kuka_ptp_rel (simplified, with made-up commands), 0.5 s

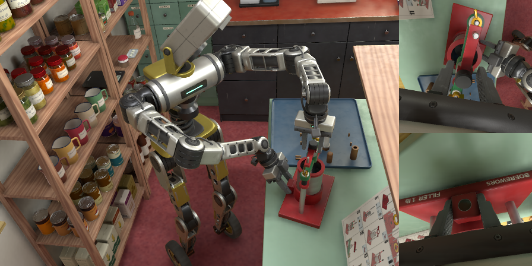R joints 86 -2 -114 85 -130 54 -99, 484 120 919, 51 26 -82, -45 89 0, 39. L joints 105 20 -91 60 -80 101 -21, 553 135 1157, 0 1 -100, -89 -46 -1, 38. Torso joints 482. Base. Camera 1108 -613 2031, -65 39 -65, 60 79 -11

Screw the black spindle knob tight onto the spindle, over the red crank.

R: PTP_REL {A1 -0.07, A2 -0.13, A3 -0.03, A4 -0.14, A5 -0.02, A6 0.02, A7 0.00}
R: GRIP(27.0)
L: PTP_REL {A1 1.64, A2 2.97, A3 -2.93, A4 3.27, A5 2.76, A6 -1.12, A7 39.38}
